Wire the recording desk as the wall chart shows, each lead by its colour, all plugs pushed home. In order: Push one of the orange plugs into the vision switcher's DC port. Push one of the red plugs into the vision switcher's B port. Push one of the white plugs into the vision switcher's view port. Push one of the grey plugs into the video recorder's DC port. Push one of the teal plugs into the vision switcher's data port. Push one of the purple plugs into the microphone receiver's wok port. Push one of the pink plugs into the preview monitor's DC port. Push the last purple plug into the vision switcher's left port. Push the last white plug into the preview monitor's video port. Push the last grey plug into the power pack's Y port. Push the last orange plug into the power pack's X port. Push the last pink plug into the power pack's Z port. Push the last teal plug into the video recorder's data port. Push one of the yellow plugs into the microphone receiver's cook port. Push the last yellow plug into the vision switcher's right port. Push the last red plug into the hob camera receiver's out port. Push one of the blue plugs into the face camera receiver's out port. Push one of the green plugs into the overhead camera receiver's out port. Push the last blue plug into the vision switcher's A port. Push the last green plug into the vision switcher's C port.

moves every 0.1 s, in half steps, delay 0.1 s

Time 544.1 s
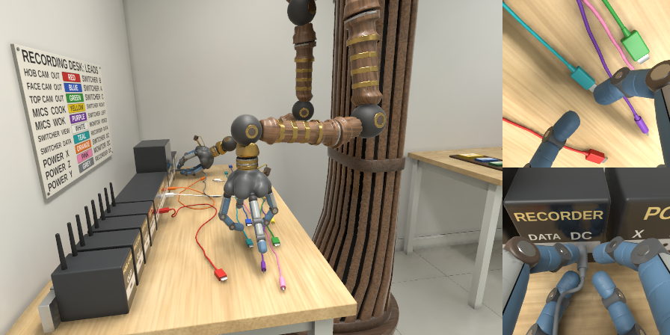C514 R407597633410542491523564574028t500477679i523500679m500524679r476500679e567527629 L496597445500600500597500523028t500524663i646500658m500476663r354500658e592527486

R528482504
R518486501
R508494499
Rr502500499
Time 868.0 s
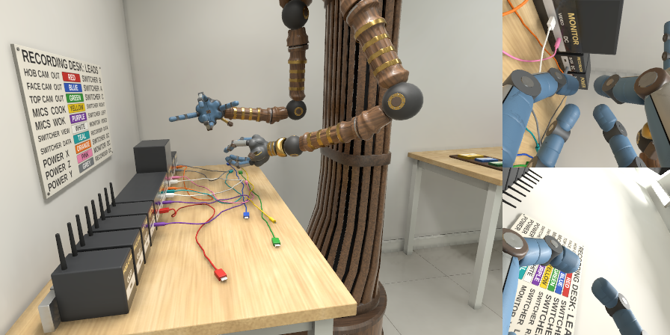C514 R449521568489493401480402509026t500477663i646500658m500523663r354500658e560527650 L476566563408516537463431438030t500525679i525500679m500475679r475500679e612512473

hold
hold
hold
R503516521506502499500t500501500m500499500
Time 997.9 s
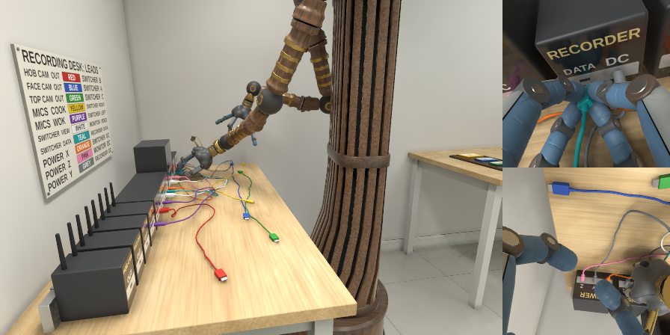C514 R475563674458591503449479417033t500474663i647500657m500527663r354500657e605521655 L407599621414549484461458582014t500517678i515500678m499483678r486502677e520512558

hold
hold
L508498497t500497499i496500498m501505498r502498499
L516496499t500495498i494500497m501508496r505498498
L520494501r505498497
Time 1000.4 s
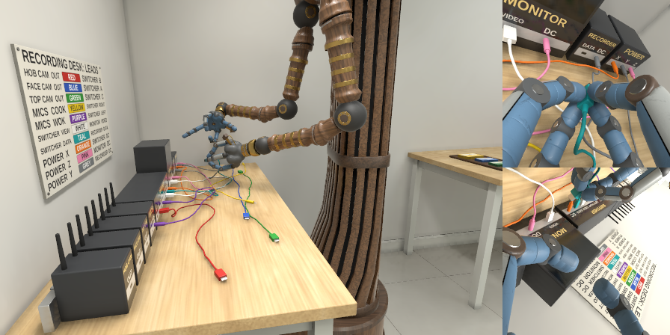C514 R444555633480536409477408468030t500475663i646500657m500524663r354500657e547525642 L451580598410527534479404520013t500516678i514500677m499484678r487501676e586525510

R538538473466486504500 L550476465536504496500
R550546465466488506500 L546470467536506496500
R557552454466490508500 L546466469536506494500
R560552444468492508500 L544466471536508492500
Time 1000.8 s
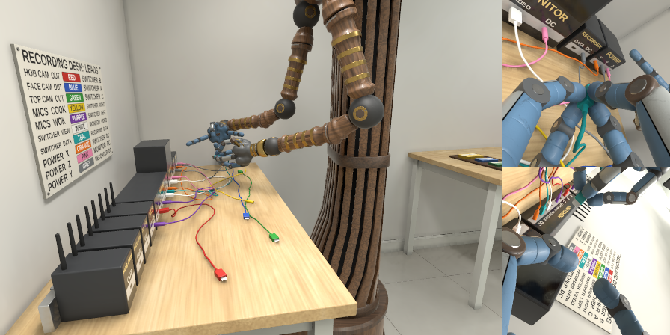C514 R455564625489507401484401495030t500475663i646500657m500524663r354500657e545525642 L464573590413520545473404492013t500516678i514500677m499484678r487501676e595519493

R556546434472496506500 L538468475534510492500
R533526428484498503500 L514478493522508495500
R511506425 L489492509510504497500
R498496440 L485498511504502500500
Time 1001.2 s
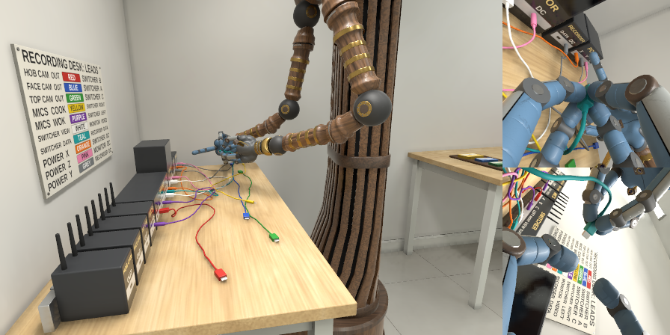C514 R462570612491493401487401508030t500475663i646500657m500524663r354500657e549526642 L467568588416517552468408478013t500516678i514500677m499484678r487501676e593517481

R499498460
R501498480
R502496494
hold
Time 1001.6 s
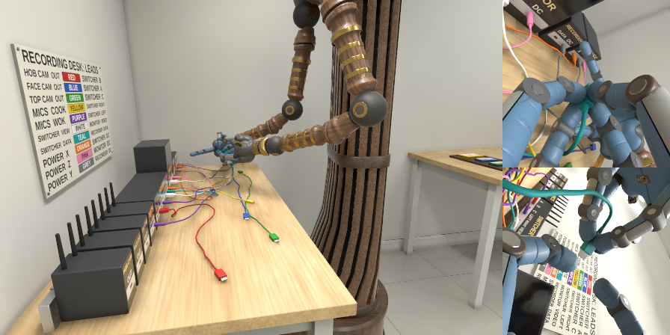C514 R462570604492493401487401508030t500475663i646500657m500524663r354500657e554527641 L466568589417516553468408478013t500516678i514500677m499484678r487501676e590517481

hold
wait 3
L502500502
hold
hold
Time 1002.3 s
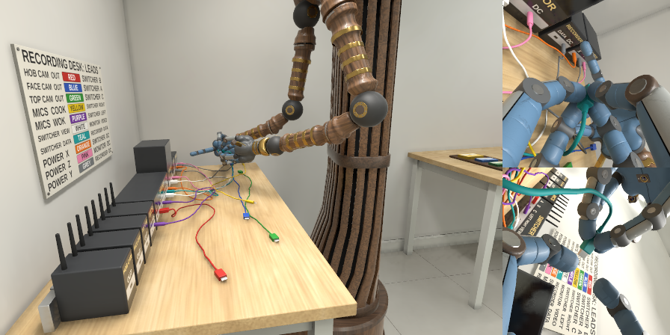C514 R461570604491493401487401508030t500475663i646500657m500524663r354500657e554527641 L466569590417516553468408478013t500516678i514500677m499484678r487501676e590518481

hold
R501496490510498497500
R499494478520498497500
R498490470528496496500
R498490464532494494500
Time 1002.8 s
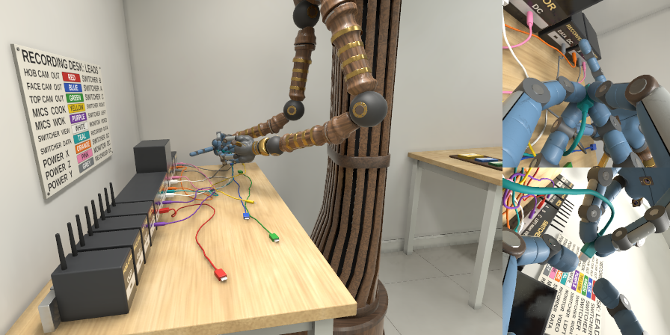C514 R461569601493503400485401498030t500475663i646500657m500524663r354500657e559527641 L466569590417516553468408478013t500516678i514500677m499484678r487501676e590518481

R498494464524496494500
R498500468512498497500
R500504472
R502502476
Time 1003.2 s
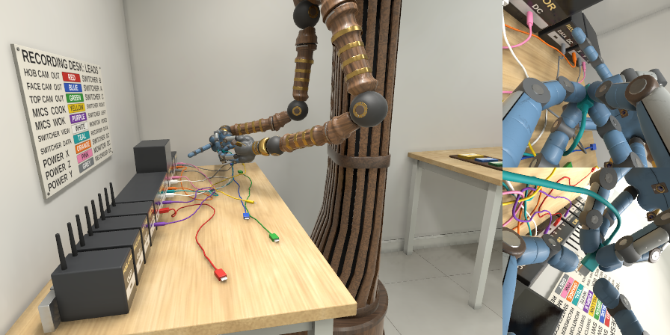C514 R460569595496518402482403483030t500475663i646500657m500524663r354500657e561527642 L466569589417516553468408478013t500516678i514500677m499484678r487501676e590518481

R503502486
hold
hold
Rt500503500m500497500
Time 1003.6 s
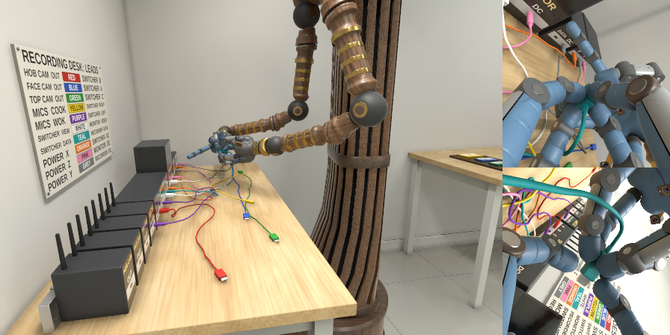C514 R460570591496518402482403483030t500475663i646500657m500525663r354500657e561527641 L466569589417516553468408478013t500516678i514500677m499483678r487501676e590518481

Rt500505500m500495500
Rt500505500m500494499
R502498500t500505500m501494499
Rt500505500m501494499
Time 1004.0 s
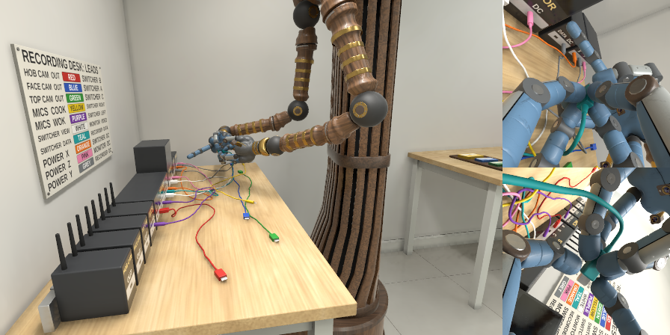C514 R460570591496518402482403483019t500481663i646500657m499520663r354500657e561527641 L466569589417516553468408478013t500516678i514499677m499483678r487501676e590518481

Rt500505500m501495500
Rt500505500m501498500
Rt500501499i499500501m501497498r501500501
Rt500503496i496500504m501493494r505500504
